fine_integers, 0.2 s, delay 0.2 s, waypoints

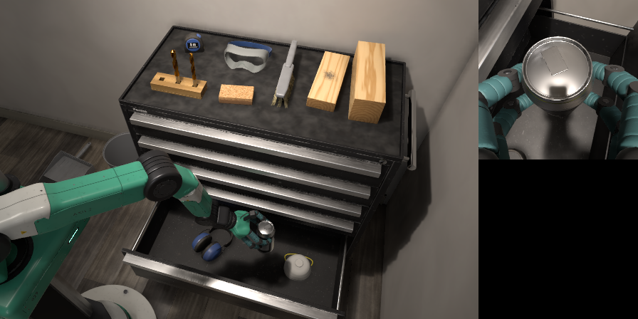R 575 431 367, 71 25 -66, 34 -94 0, 57, tips 19 -37 146, 18 36 146, -18 35 146, -18 -35 146. Camera 679 -172 1552, -19 59 -78, 96 28 -1
57508,43103,36746,-26989,-4653,-12236,5685,1857,-3655,14647,1842,3630,14644,-1842,3471,14650,-1842,-3515,14637

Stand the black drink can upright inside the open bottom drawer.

57520,43065,36795,-26978,-4654,-12244,4201,1844,-1964,14292,1842,944,13966,-1842,895,13979,-1842,-1000,13979
